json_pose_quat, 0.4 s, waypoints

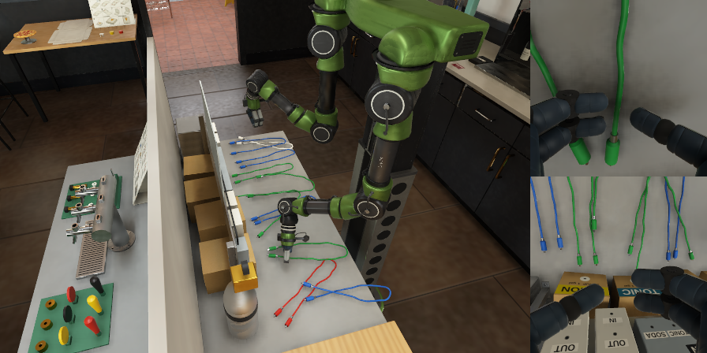R 316 -419 351, 0 17 -98, -20 96 17, 23, tips 0 -21 130, 12 19 131, -12 20 131. L 309 96 22, 0 0 -100, 36 93 0, 18, tips 0 18 129, 12 -17 131, -12 -17 130. Base. Camera 590 912 1229, -17 -73 -66, -97 25 -2
{"right": {"position": [0.316, -0.419, 0.351], "rotation": [0.007, -0.102, 0.991, 0.087], "gripper": 0.023, "thumb": [0.000, -0.021, 0.130], "index": [0.012, 0.019, 0.131], "middle": [-0.012, 0.020, 0.131]}, "left": {"position": [0.309, 0.096, 0.022], "rotation": [0.001, -0.184, -0.983, -0.002], "gripper": 0.018, "thumb": [0.000, 0.018, 0.129], "index": [0.012, -0.017, 0.131], "middle": [-0.012, -0.017, 0.130]}, "base": [0.000, 0.000, 0.000]}

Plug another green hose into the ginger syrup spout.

{"right": {"position": [0.316, -0.420, 0.351], "thumb": [0.000, -0.021, 0.129]}, "left": {"position": [0.307, 0.097, 0.000], "rotation": [0.000, -0.185, -0.983, -0.002]}}
